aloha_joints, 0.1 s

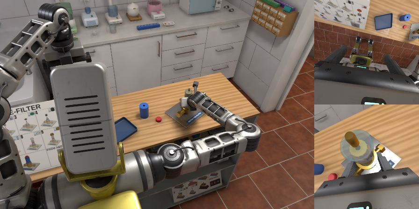R joints 96 94 -105 106 63 -44 37, 471 -508 76, 66 -14 -74, -21 -98 0, 59. L joints 161 0 -126 58 -16 109 -133, 341 13 464, 0 0 -100, 0 -100 0, 110. Torso joints 407. Base. Camera -332 -29 931, 68 -26 -68, -35 -94 1
[2.813, -0.007, -2.196, 1.016, -0.278, 1.910, -2.316, 1.00, 1.672, 1.632, -1.836, 1.846, 1.097, -0.765, 0.640, 0.53, 0.407, 0.000, 0.000, 0.000]

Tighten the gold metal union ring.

[2.814, -0.007, -2.196, 1.017, -0.277, 1.909, -2.315, 1.00, 1.651, 1.552, -1.823, 1.901, 0.851, -0.981, 1.117, 0.48, 0.407, 0.000, 0.000, 0.000]
